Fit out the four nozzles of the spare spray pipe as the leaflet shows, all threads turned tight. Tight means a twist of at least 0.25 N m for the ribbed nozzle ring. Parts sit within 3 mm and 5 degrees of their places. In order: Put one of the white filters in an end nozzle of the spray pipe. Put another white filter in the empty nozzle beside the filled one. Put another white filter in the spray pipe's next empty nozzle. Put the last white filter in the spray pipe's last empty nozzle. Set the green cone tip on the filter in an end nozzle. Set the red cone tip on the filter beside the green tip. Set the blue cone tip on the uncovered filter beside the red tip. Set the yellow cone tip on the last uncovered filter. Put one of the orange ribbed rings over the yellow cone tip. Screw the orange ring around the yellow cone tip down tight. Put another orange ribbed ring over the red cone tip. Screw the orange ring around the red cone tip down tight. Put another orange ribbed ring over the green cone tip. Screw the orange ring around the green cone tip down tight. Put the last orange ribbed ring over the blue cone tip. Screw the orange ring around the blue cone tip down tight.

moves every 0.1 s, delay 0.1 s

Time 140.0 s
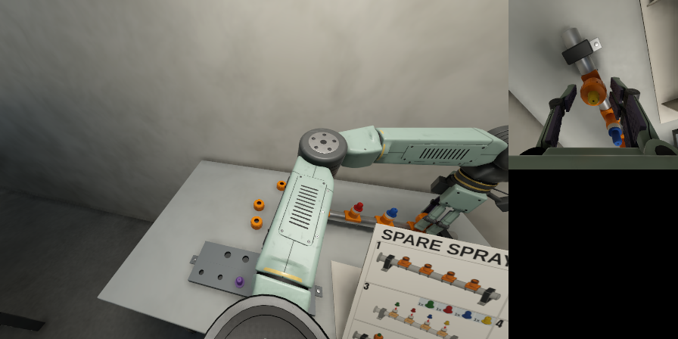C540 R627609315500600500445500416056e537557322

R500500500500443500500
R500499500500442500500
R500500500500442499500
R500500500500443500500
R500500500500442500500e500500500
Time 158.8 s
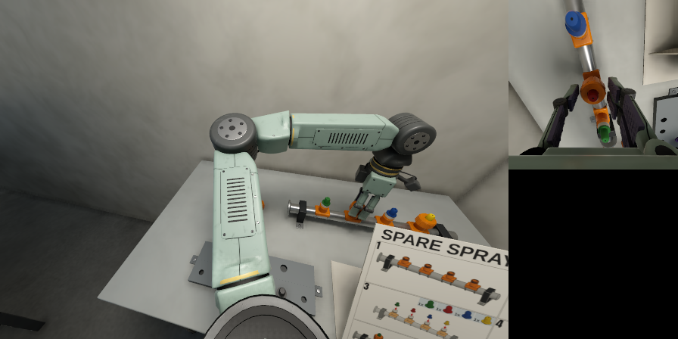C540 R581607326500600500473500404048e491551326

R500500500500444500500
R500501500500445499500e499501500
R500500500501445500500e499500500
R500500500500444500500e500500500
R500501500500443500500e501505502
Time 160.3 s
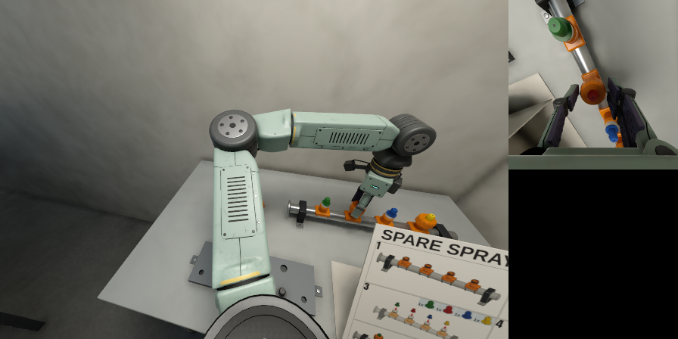C540 R581608326500600500556500583048e491548325

hold
R500500500500500500485
R500500500
R500500500
hold
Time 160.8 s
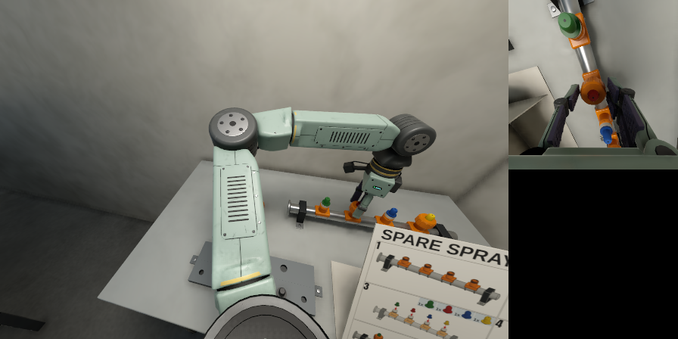C540 R581608326499600500550500586040e491548324

hold
hold
R500500500500512500500
R500500500500534500492
R500500500500550500500
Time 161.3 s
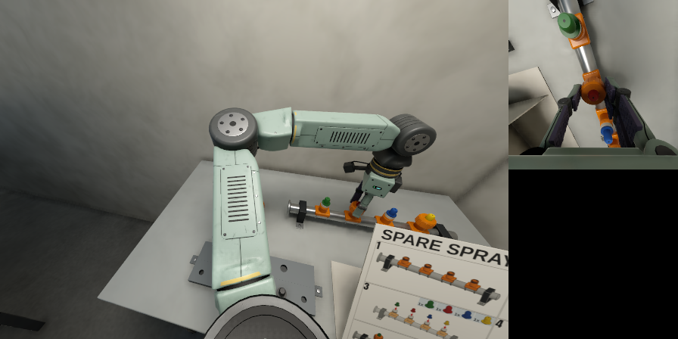C540 R581608326499600500560500580038e491550325

R500500500500555500500e500520507
R500500500500557499500
R501500500500556500500
R501500500500557500500
R501500500500557500500
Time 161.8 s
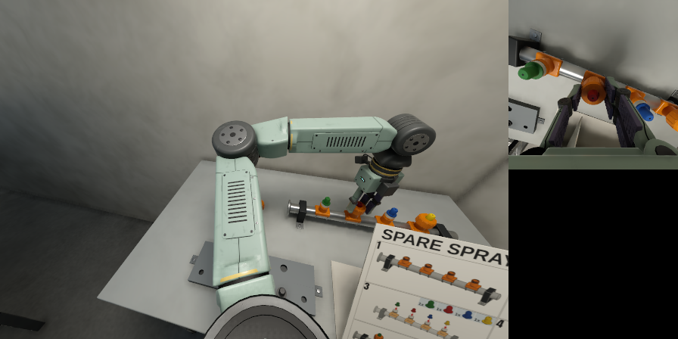C540 R581608326500600500600500505038e492557328

R501500500500556500500
R501500500500557500500e500506502
R501500500500558500500e500500500
R501500500500556500500
R501500500500557500500e501504501
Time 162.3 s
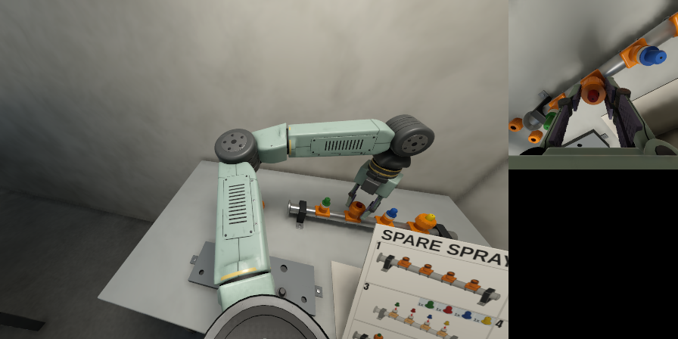C540 R581608326500600500558500418038e492561329

R501500500500557500500e500499500
R501500499500556500500
R501500499500557500500e501499500
R501500499500558500500e500496499
R501500499500556500500
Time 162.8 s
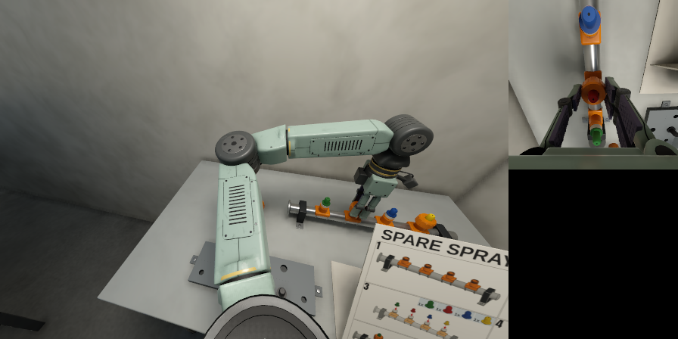C540 R581608326501600500462500408038e492563329

R500500499500556501500
R500500499500557500500e501496499
R500500499500556500500
R500500499500556500500e500500500
R500500499500558501500e501496499
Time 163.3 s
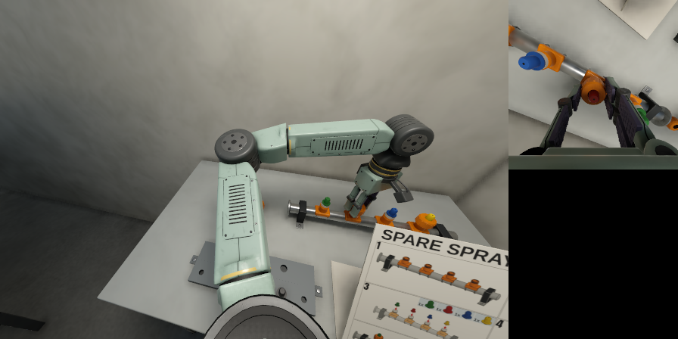C540 R581608326500600500402500481038e492562329

R500500499500557501500
R500500500500557500500e501504501
R500500500500557501500e500495499
R500500500500557501500
R500500500500557501500
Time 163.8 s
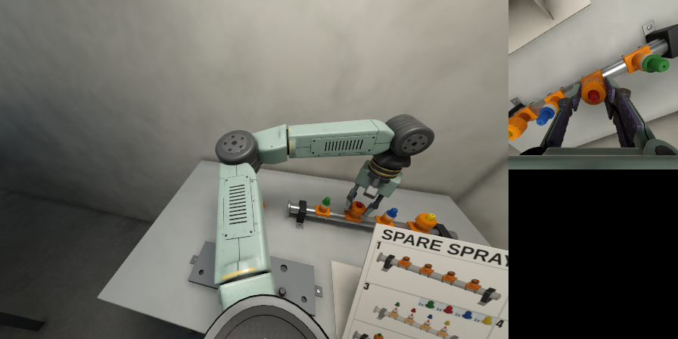C540 R581608326500600500432500573038e492562329

R500500500500544500500
R500500500500524500500
hold
hold
hold
